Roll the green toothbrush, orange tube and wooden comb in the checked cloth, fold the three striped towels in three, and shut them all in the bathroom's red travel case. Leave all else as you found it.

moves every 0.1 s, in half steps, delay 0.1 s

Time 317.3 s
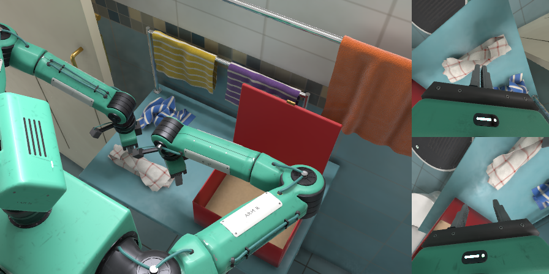C555 R475797426501600503465498594059e552732376 L438810456499600500471500596004e355716480

R521476492497514503500 L536538483501508498500
R516484494497514501500 L518536489501504498500e536522499
R511490496498510499500 L506530492
R507496499500508500500 L501522494
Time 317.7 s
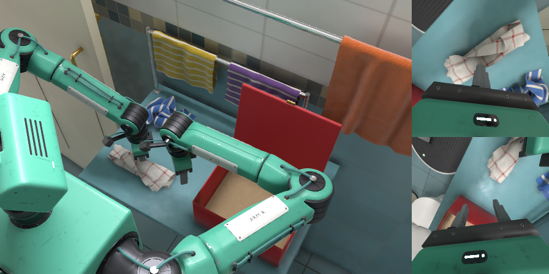C555 R479793425500600500474500597059e555729372 L445818454500600500477500597000e366722480

R504498500 L500512496500500500500
hold
hold
L498498499
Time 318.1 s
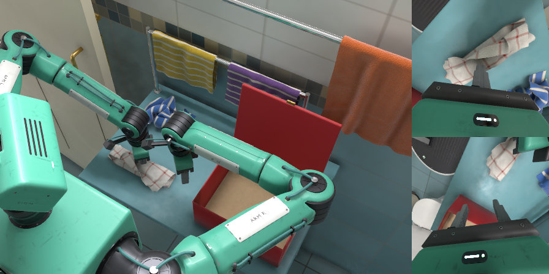C555 R480792425500600500477500597059e556729371 L445821453500600500477500597000e367724480

hold
R499498497
R497498497
L498498499
hold
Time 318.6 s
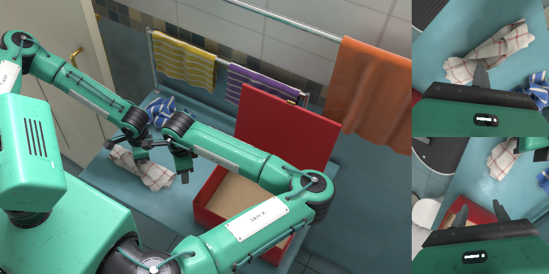C555 R480792425500600500477500597059e556729371 L445821453500600500477500597000e367723480

hold
hold
L494498495
L486498492
R498498499 L479500488
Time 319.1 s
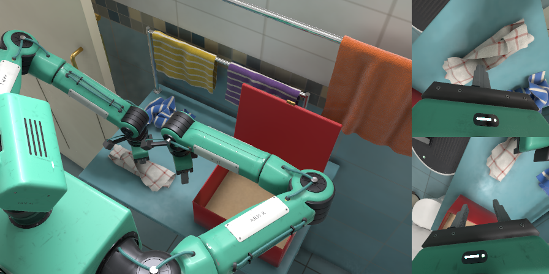C555 R480792425500600500477500597059e556729371 L444821453500600500477500597000e367723480

L475500487
L473500488
L471500487
L471500491
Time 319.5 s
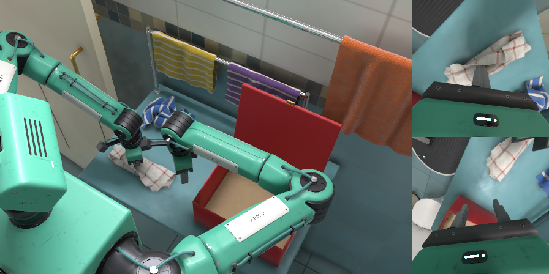C555 R480792425500600500477500597059e556729371 L439821451500600500477500597000e362724480

L470500493
L471502500
L473502506e481492498
L474500508
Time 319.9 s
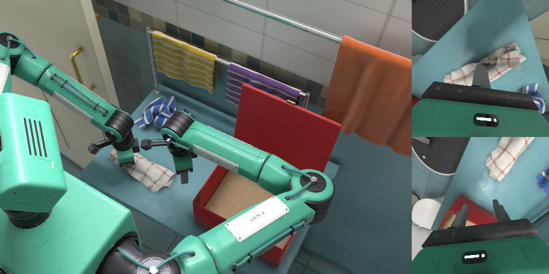C555 R480792425500600500477500597059e556729371 L433822450500600500477500597000e357724479

L474500510
L472502509
L473502512
L475504513
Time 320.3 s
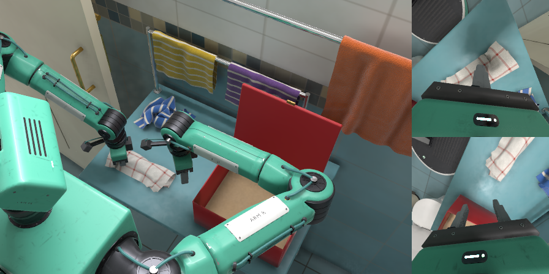C555 R480792425500600500477500597059e556729371 L427822452500600500477500597000e351722479

L475504513
L475504513
L475504513
L475502511
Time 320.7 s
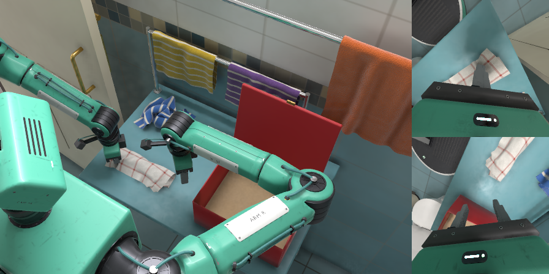C555 R480792425500600500477500597059e556729371 L422823456500600500477500597000e345722477

L474502510
L473502507500504500500
L470500504500508500500
L471498500502510501500
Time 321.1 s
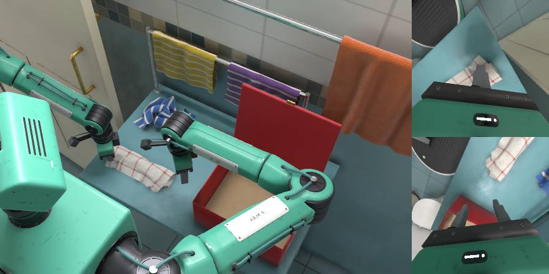C555 R480792425500600500477500597059e556729371 L416824458500600500478500598000e338722476

L474498499502512501510
L479496502500514500500
L488492503500514500515
L491486505500516500500
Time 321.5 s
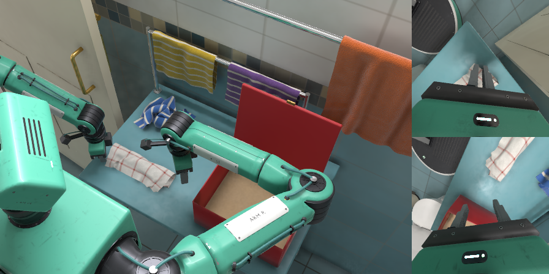C555 R480792425500600500477500597059e556729371 L410824459500600500487500599010e333720474

L495478506500516500510
L499472508500516500500
L501468507500518500508
L502466510500516500500
